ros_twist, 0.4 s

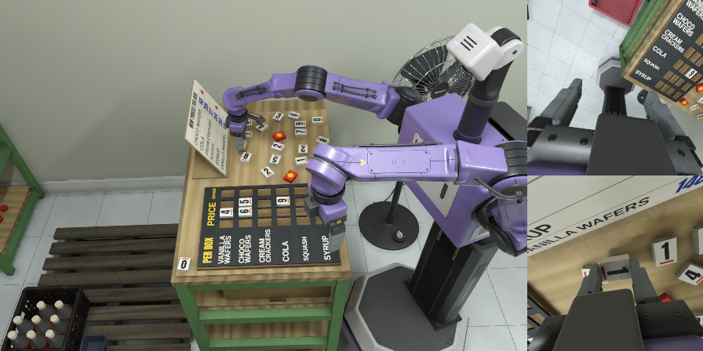R 496 -588 61, 0 0 -100, -51 -86 0, 43. L 500 99 404, 0 0 -100, 0 -100 0, 94. Base. Camera 801 624 1262, -20 -63 -75, -93 35 -5

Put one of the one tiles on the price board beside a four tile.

right_twist: {linear: {x: 0.126, y: 0.246, z: 0.026}, angular: {x: -0.01, y: 0.01, z: 1.36}}
right_gripper: {position: 0.033}
left_twist: {linear: {x: 0.000, y: 0.000, z: 0.000}, angular: {x: 0.00, y: 0.00, z: 0.00}}
left_gripper: {position: 0.094}
cmd_vel: {linear: {x: 0.000, y: 0.000}, angular: {z: 0.000}}
